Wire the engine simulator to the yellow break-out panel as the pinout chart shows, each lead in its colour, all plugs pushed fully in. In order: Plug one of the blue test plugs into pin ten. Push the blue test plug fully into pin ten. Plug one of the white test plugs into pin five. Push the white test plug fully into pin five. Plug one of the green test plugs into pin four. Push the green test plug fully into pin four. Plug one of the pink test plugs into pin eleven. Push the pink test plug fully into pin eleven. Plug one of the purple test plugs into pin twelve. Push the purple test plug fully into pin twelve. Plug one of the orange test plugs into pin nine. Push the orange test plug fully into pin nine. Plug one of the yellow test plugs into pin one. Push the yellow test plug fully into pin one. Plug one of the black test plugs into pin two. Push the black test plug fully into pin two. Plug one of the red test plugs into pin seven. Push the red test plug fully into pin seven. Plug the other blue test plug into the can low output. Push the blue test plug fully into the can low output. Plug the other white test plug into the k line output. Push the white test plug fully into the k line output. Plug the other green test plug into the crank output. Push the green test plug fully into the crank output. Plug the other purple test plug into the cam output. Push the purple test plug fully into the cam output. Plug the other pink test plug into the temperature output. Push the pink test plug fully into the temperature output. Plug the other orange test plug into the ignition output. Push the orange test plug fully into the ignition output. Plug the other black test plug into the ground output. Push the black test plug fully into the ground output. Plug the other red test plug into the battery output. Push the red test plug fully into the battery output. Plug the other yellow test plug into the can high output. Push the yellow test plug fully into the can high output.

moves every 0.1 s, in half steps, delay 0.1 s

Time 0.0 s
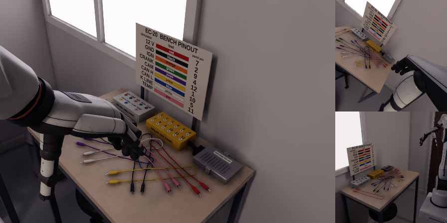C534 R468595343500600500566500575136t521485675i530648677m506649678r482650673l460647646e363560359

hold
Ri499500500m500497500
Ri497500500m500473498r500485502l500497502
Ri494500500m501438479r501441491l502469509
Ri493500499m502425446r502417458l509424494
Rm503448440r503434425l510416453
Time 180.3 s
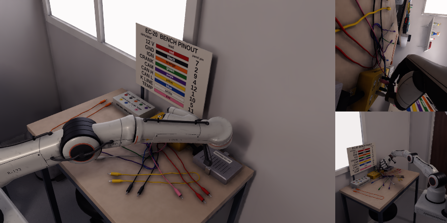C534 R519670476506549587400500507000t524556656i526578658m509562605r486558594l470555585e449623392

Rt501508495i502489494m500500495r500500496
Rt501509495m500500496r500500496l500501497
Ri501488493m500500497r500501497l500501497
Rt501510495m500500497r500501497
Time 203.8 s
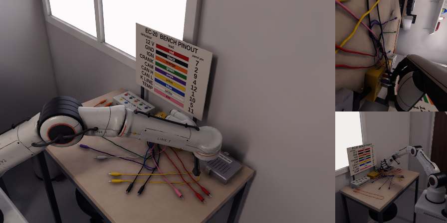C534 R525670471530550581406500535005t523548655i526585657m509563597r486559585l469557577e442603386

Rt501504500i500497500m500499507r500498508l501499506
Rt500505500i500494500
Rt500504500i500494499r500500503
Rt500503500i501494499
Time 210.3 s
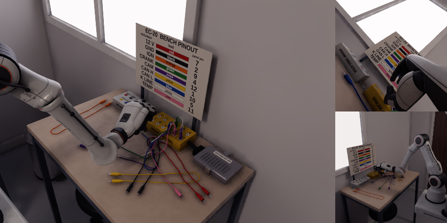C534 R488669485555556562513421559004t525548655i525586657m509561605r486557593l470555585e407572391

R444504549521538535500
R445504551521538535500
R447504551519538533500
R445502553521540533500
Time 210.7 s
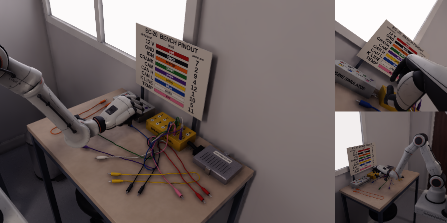C534 R475671496556563554554423535004t525548655i525586657m509561605r486557593l470555585e392570401

R445502553521540535500
R445504553519538535500
R445502553519538535500
R447502551521538537500
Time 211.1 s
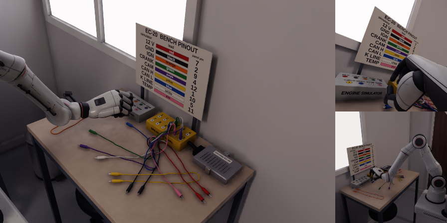C534 R462673507552570548579439504004t525548655i525586657m509561605r486557594l470555585e382571408

R447504553521540537500
R447504553519540537500
R447504553519538537500
R449504551519536535500
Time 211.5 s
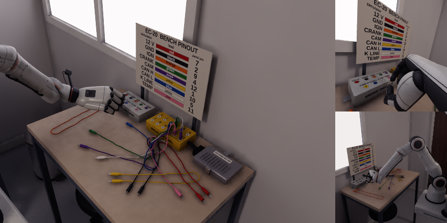C534 R450676517545577545589465471004t525548655i525586657m509561605r486557594l470555585e377574416

R449510551519534533500
R449514551518532531500
R456514545516528528500
R462512538510522522500
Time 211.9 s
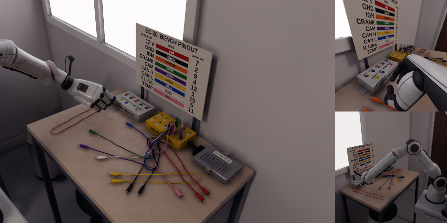C534 R437680528538581545584491447004t525548655i525586657m509561605r486557594l470555585e374580425

R474508525507514515500
R485504515506508509500
R495500507503504506500
hold
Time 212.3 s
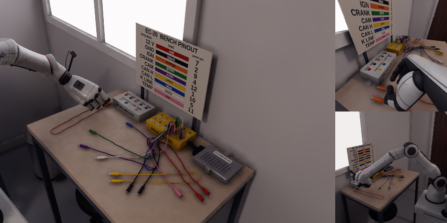C534 R433681532535582545580500440004t525548655i525586657m509561605r486557594l470555585e373584428

hold
hold
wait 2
R501498496
R503496495
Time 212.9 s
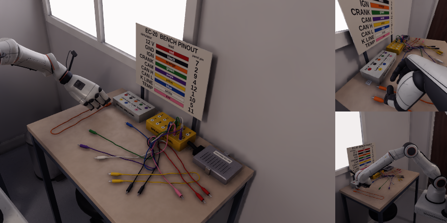C534 R433681532534582545580500440004t525548655i525586657m509561605r486557594l470555585e374584428

hold
hold
hold
R502512500502500500500t500498500i500501500
R505528503
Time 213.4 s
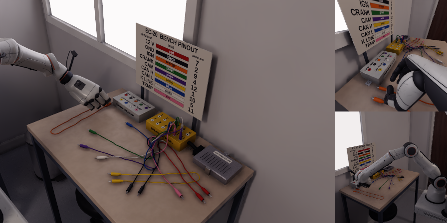C534 R433681532534582546580500440004t525548655i525586657m509561605r486557594l470555585e374584429

R505540505
R503542506
R505532503
R507520507
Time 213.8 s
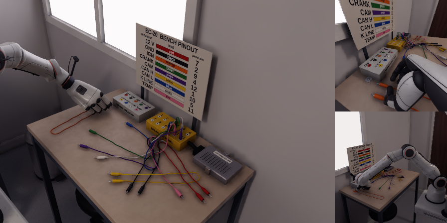C534 R434690533534582546580500440006t524546655i525587657m509562605r486557594l470555585e374588433

R511508512
R515502515
R515498513
R511498512
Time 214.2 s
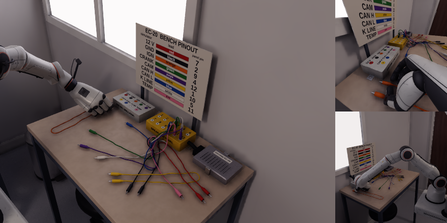C534 R437693537534582546580500440006t525546655i525587657m509562605r486557594l470555585e376591435

R505500505
R502504500
R500504498
Rt499500500
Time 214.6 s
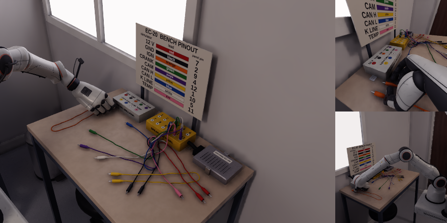C534 R438693538534582546580500440006t525547655i525587657m509562605r486557594l470555585e376592436

Rt499503500i500497500
Rt499505500i500495500
Ri500495500
Ri500495500
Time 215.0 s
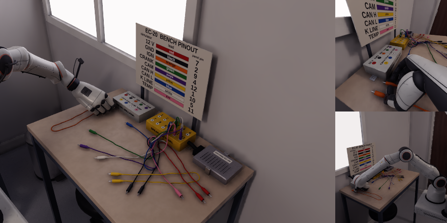C534 R438693538534582546580500440002t525549654i526584657m509562605r486557594l470555585e376592436

Rt499502500i500495500
Rt500503500i501495500
Rt500502499i501496498
Rt501513494i503486492m500500497r500501497l501501497
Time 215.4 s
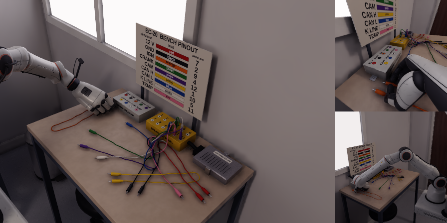C534 R438693538534582546580500440000t525552655i526580657m509561605r486557594l470555585e376592436

Rt502522488i504478486m500500495r500500496l501501496
Rt503525486i505476485r500500496
Rm500500495r500500496l501501496
Rt503526486m500500496r500500496
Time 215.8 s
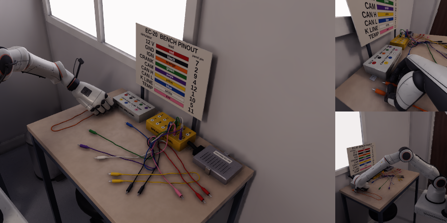C534 R438693538534582546580500440000t525552654i527577656m509562601r486557590l470556581e376592436

Rm500500496r500501496l500501497
Ri505476484m500500496r500501496l500501497
Rm500500496r500501496l500501497
Rm500500496r499501496l500501497
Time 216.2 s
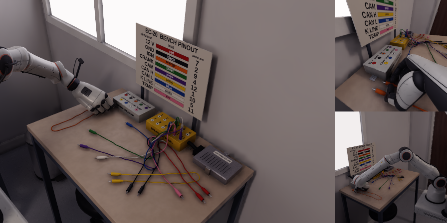C534 R438693538534582546580500440000t525553654i526578657m509562594r486558584l470558576e376592436

Rm500501496l500501497
Rr499502498
Rm500502498
R501502496
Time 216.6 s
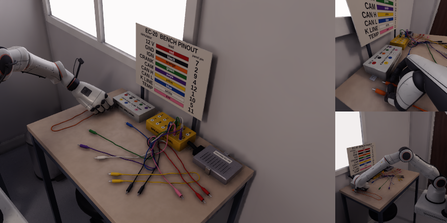C534 R438693538534582546580500440000t525553654i527578657m509563590r486559580l469559573e376592436

R501494496r500502499
R502486498
R507470495495496497500t503524487i505477485r500501499l500500499
R512456489487492494500t502520489i504480488m500501498r500501498l500501498
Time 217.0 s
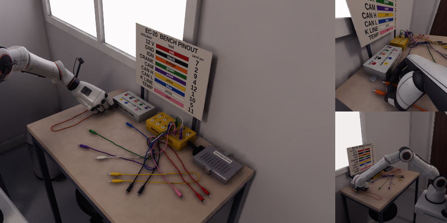C534 R438691538534582546580500440000t525553655i527578657m509564589r486561580l469559572e376591435

R523446481478486492500t501516492i503484491m500501497r499501497
R530440476471480489500t501515493i503485492m500500498r499501498
R537442470467476486500t502518491i503483490m500500501r499500500l501500501
R545444467462476485500t504522488i503482488r500500501l501499501
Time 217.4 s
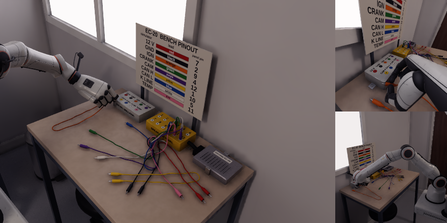C534 R442681535535586537586487450000t523552655i527577657m509565586r485562577l468560571e377587432

R545452467458474484500t505524486i504479486m500500502
R542460465458472482500t505526485i504477484
R542462465458472482500t505527484i505476483
R542464465458472482500i505476483
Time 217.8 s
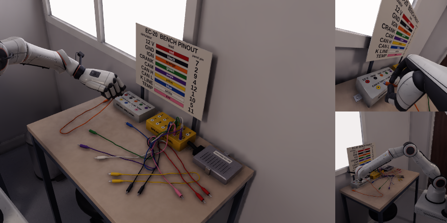C534 R452671527541590517590464476000t524553655i526577657m509565589r485562579l468560571e379583427

R544464465456470482500
R544466463456470482500
R542466463458472482500
R542468463458472482500
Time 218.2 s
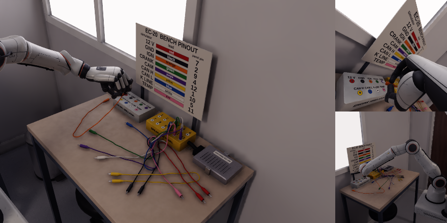C534 R464663518553585495584449516000t524553655i527577657m509565589r485562579l468560571e381578420

R544474463458470482500
R545480461458470484500
R547490458458470484500
R547496456458470484500
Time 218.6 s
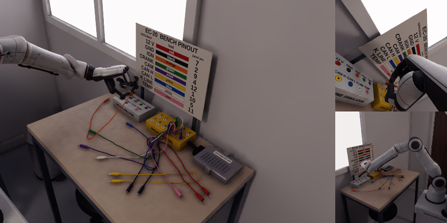C534 R474657510566573482570449551000t524553655i527577657m509565589r485562579l468560571e383574413

R547500456460470483500
R546500454460472483500
R548502454458472482500
R550502454458470482500
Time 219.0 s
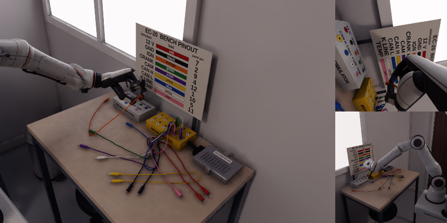C534 R486656500580556477549462578000t524553655i527577657m509565589r485562579l468560571e386571407

R550504454460470485500
R550506454463474487500
R555510457465476486500
R554516461471480489500
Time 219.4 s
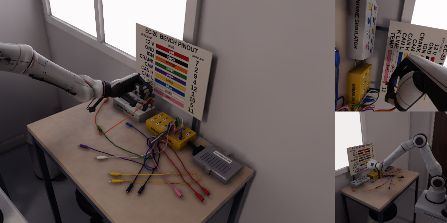C534 R498657491590538480527485595000t524553655i526577657m509565589r485562579l468560571e390569402

R547518469480486494500
R538518476487490496500
R526514487495494497500
R513510493500498498500
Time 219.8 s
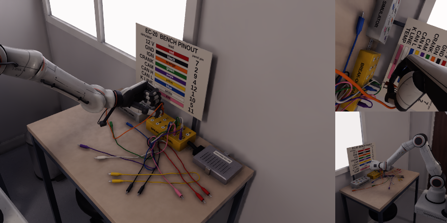C534 R508661486594531484517498598000t524553655i526577657m509565589r485562579l468560571e395571401

R505506495500500500500t503524487i504478486m500500499
Rt503520490i504482489m500500498r500501498l500501499
Rt502515492i502486491m500501497
Rt502514493i503487492m500500499r500501499
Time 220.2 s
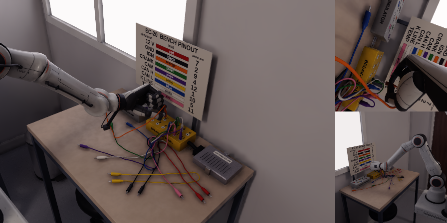C534 R509662486594530485517498599000t524553655i526577657m509565588r486562578l468560571e395571402

Rm500500501r500500501l501499501
hold
R498498500
hold
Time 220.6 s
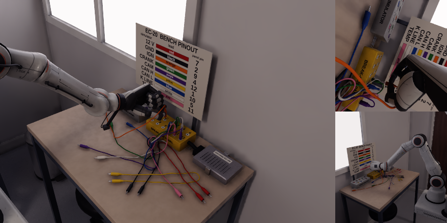C534 R509662486594530485517498599000t524553655i527577658m509565587r486562578l468560571e395571402

R498498498m500499501
hold
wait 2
R498504498502500502500
R495512497507500503500
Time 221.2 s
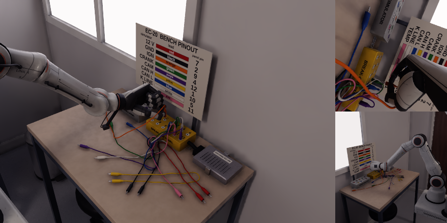C534 R509662486594530485517498599000t524553655i527577658m509564588r486562579l468560571e395571402

R495522495509500504500
R495528495511500504500
R495530497509500504500t502517492i502484491r500499501l501500501
R497528496t502515492i502486491
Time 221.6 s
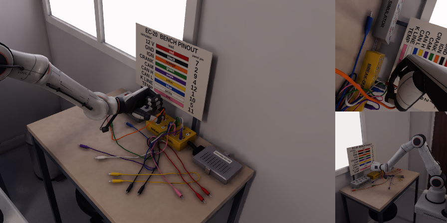C534 R508668485593534487517491598000t524553655i527577658m509564588r486562579l468560571e397572403

R498520498t502518491i502483490
R498512498t502514493i501487492r499501499
R500506498
R500506498
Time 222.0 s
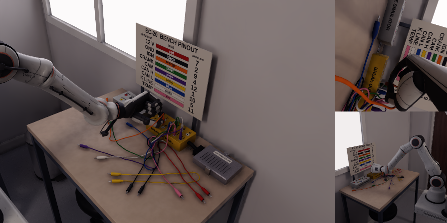C534 R507672486593535487517491598000t524553656i527577658m509564588r485561579l469560572e398574405

R500506498
R500506498
R500506498
R502506498
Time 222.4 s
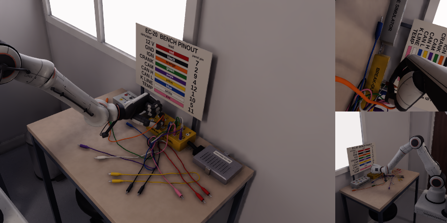C534 R508673485593535487517491598000t524553655i526577658m509564588r485562579l469560572e399574406

R500506500t503517492i503484491
R498506500t503520490i504482489
R496506499t504522488i503479487
R495508495t504524486i502477484
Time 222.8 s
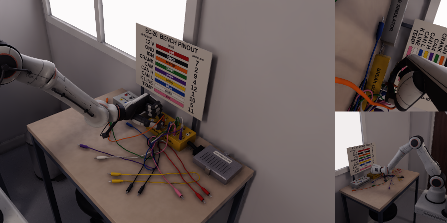C534 R508674486593535487517491598000t523553656i527577658m509564588r485562579l469560572e399575406

Rt506527484i506474482
R501502496t506528483
R500502498
hold
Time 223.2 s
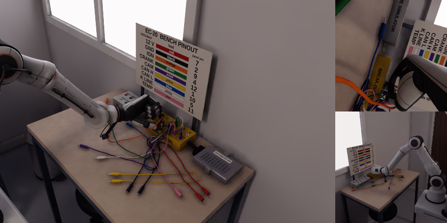C534 R508675485593535487517491598000t523553655i526577658m509564588r485562579l469560572e400575406

hold
hold
hold
hold
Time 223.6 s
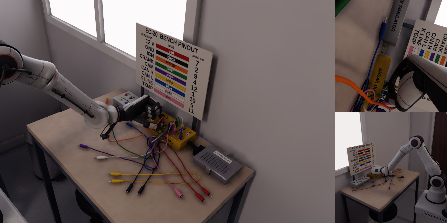C534 R507675485593535487517491598000t523553655i526577658m509564588r485562579l469560572e400575406

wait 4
R500498500
R498498498t505524486i505478484m500499503r500499502l501499502
Rt503511493i502491492m500499507r501497505
R500496498500498500500t502499498i500503497m500500509r501495509l502496508
